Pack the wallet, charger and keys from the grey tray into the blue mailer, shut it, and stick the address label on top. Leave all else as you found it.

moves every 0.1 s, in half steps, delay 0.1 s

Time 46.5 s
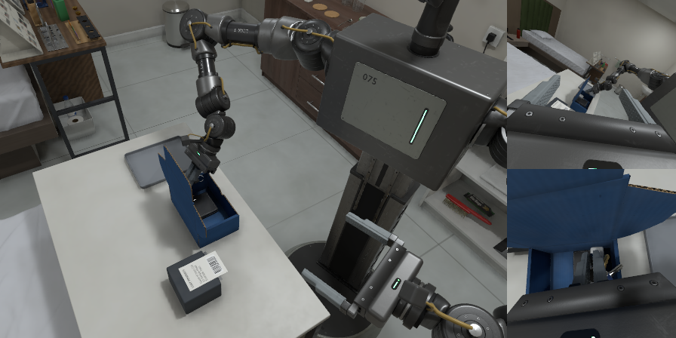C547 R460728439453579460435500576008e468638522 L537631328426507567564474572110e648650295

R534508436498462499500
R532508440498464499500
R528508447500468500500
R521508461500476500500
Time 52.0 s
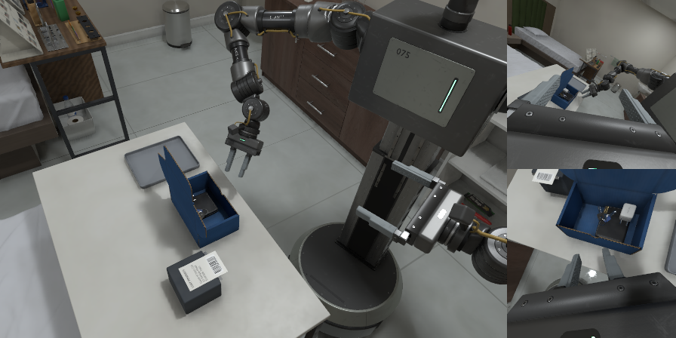C547 R496727453470579446412500548040e492642545 L563630359427507568565474572110e672650324

R500500504 L498498504 B517500451
L499498506 B520500440
L495500504 B522499432
R497502501 B524499427
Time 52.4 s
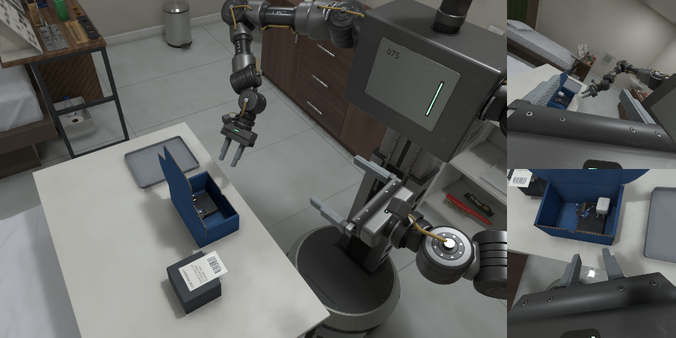C547 R489727468463579451420500560040e498642559 L543630365438507578574474562110e646650315

B525499426
B524499429
B522499432
B519499442
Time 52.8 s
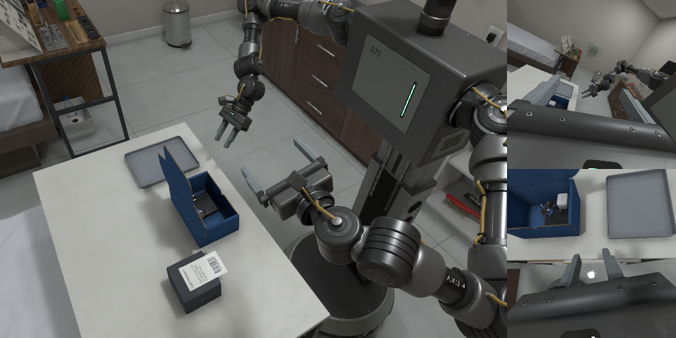C547 R484727492453579460435500576040e513642580 L513631380456507589586474544110e604650310

B515500453
B511500466
R502498496 L505500496 B506500481
hold
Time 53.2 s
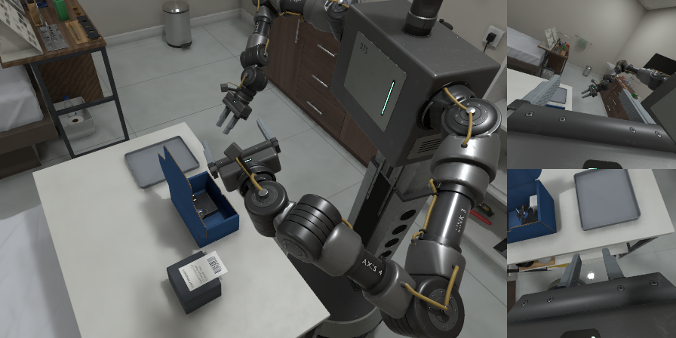C547 R483727510448579467446500584040e525642592 L496631395469507595591474531110e576650311

R502498496 L506498497
hold
L501500498
hold
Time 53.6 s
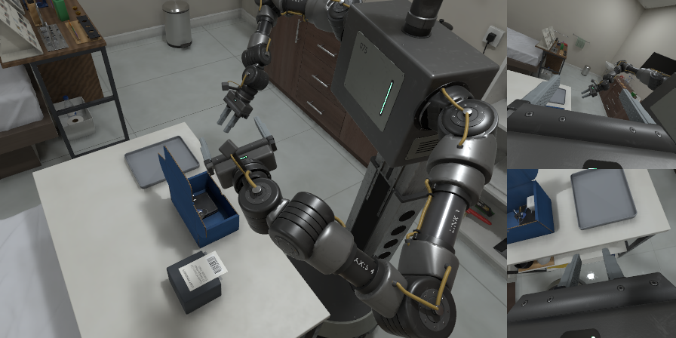C547 R484727510448579468447500585040e526642592 L496631395470507595592474530110e574650311

hold
hold
hold
R496496495500496500500 L501504498498500499460
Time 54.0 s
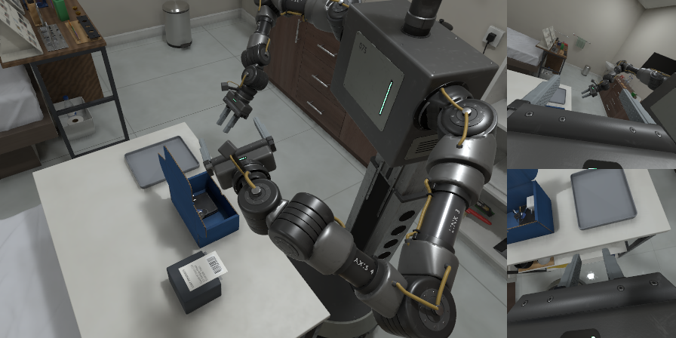C547 R483727510448579468447500585040e525642592 L495631395470507595592474531110e574650311

R488494489500490500500 L498512499496500500460
R476488476503480499500 L495524497491500500460
R470484468503472499500 L493534496486498497460
R462478461503466499500 L489546494482498495460
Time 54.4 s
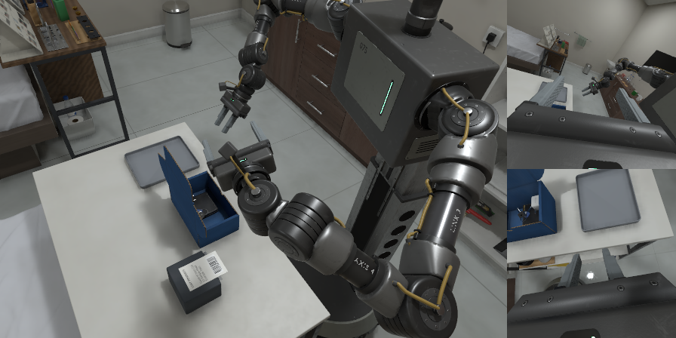C547 R481726508450579464441500581040e524641591 L495633395470510595591475531089e574649311

R459478458504464500500 L489554494478498495465
R457476457505462498500 L488560493475498496500
R459476458504462497500 L489562492473498495500
R459476458504462497500 L489564492473498495500
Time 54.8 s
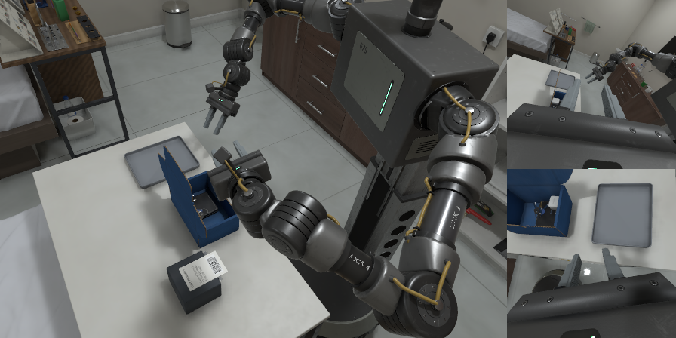C547 R473721499461580455422498563040e517639586 L493644394469525592590477537040e573646311

R459476458503462499500 L489564492473498495500
R459476458504462500500 L489564492473496495500
R458476460504462500500 L489564492473496495500
R456476459504462500500e450478444 L487564491473498495500
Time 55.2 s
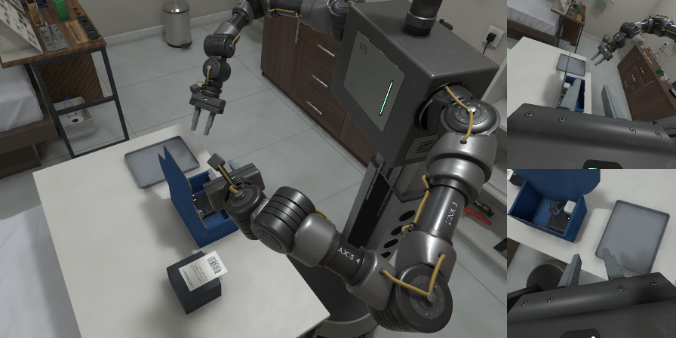C547 R464717491475582448408497539040e508637578 L491658392469543585589481542040e570643312

R456476459503462499500 L487564491473498495500
R458478460504462497500 L487562491473498495500
R461478459505462498500 L488562489473498495500
R460478460504462500500 L490562490473496495500
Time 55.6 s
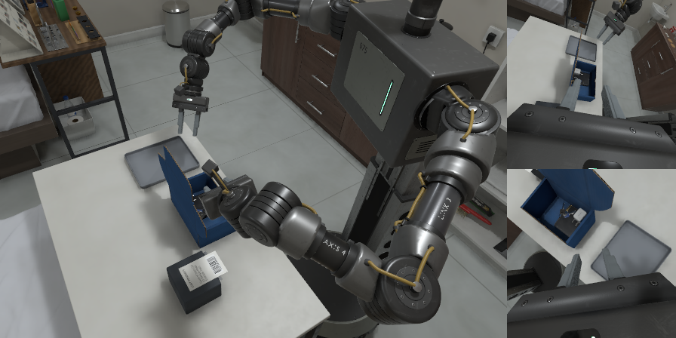C547 R455712482491583445401497512040e498633566 L488671390470559575588486546040e565641314

R460476460504462500500 L490562490473496495500
R457476461504462500500 L488562489473498495500
R459478462504462500500 L490562490473498495500
R459478462503462499500 L490560490473498495500
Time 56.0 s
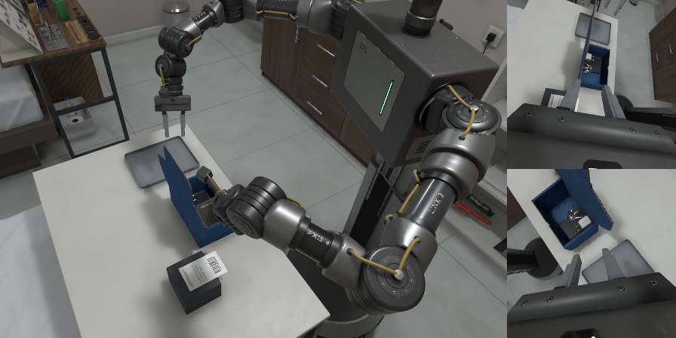C547 R447707474507585448401498484040e489628548 L485684388471573562586492550040e560640318

R459478462504462497500 L490556490475498496500
R461480463505466498500 L491546491480498496500
R465480468504470500500 L493538492484498496500
R475484475504476502500 L497526494489498499500
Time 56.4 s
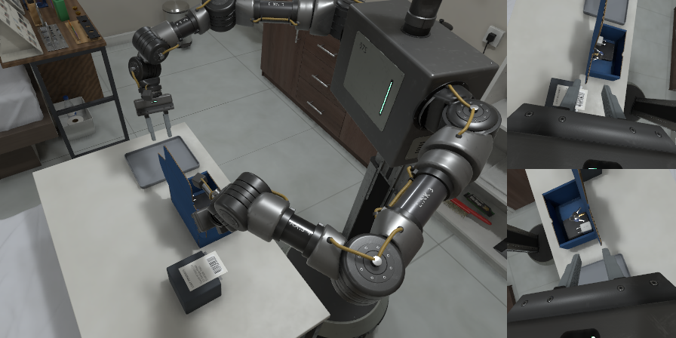C547 R438703466521586453409500458040e483622520 L483696386473584548585498552040e554640322

R482488486501484503500 L499516497492498498500
R491494495
hold
hold
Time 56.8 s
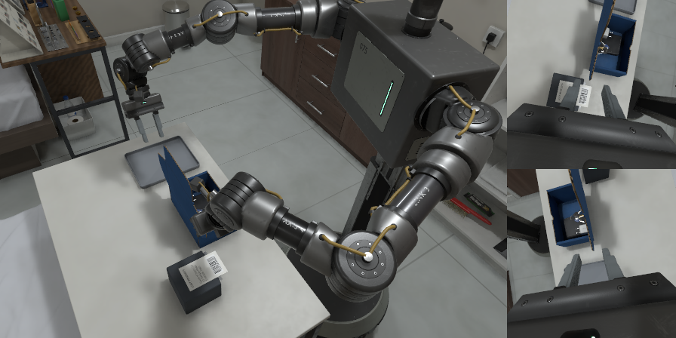C547 R434700462526587457415500447040e484623503 L482700385474587543585500553040e552640324

hold
hold
hold
L500500500
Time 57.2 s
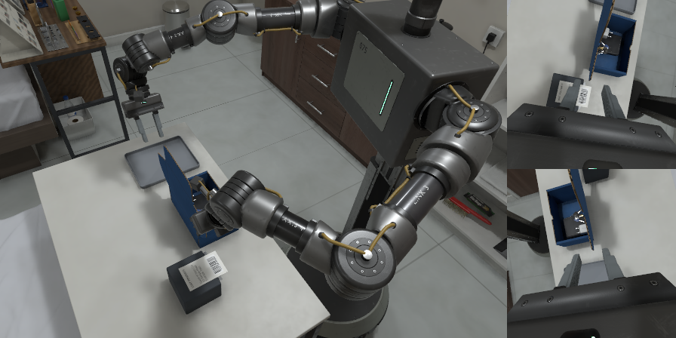C547 R434700463526586457415500447040e484623503 L482700385474587542585500553040e552640324

hold
hold
hold
hold
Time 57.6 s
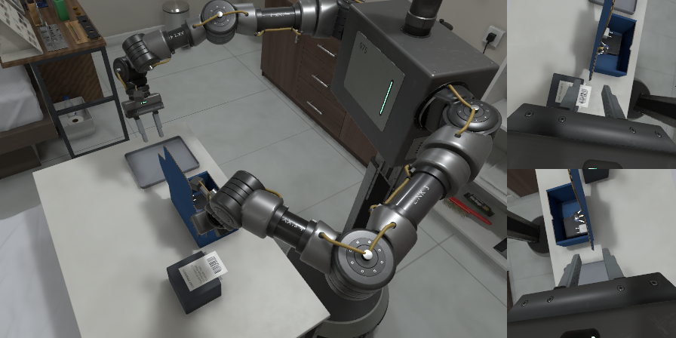C547 R434700463526586457415500447040e484623503 L482700385474587542585500553040e552640324

R505508496501498498496 L498508504500500500496
R506518492 L494518511
R509536482500498500500 L490536519
R512548477500498500500 L484548526
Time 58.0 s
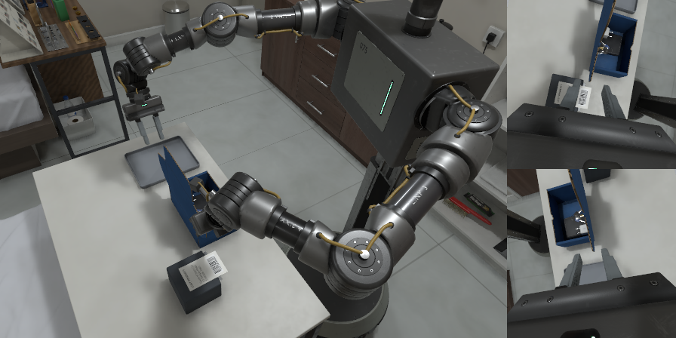C547 R435702462527586458415500447036e484625502 L482703386474587542585500553036e551642325

R516552474 L483552527500498500500
R515548476 L485548524
R512536482 L491536518
R509524487 L495524513
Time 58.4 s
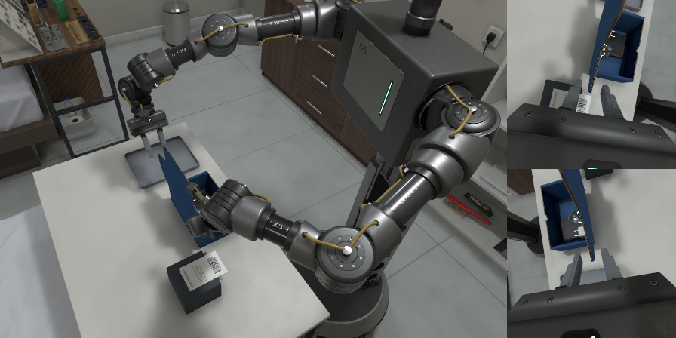C547 R438713456528586458416501446036e485631499 L478713392474587542584499553036e548647330

R506512494 L496512507
L499504502
hold
R500498500502498501464 L500498500500500500464
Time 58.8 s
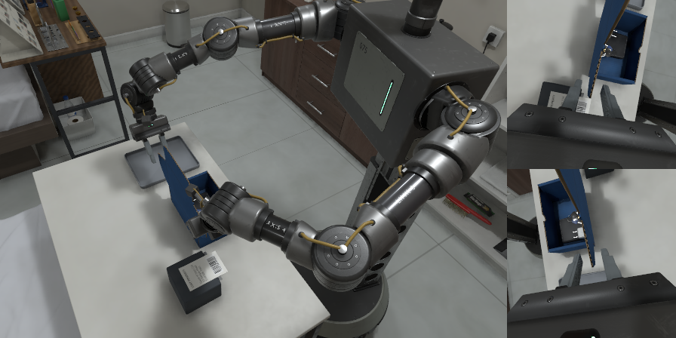C547 R439715455528586458416500446036e485633498 L478715393474587542584499554036e548649332

R500498500
R500498500500500500500
hold
hold
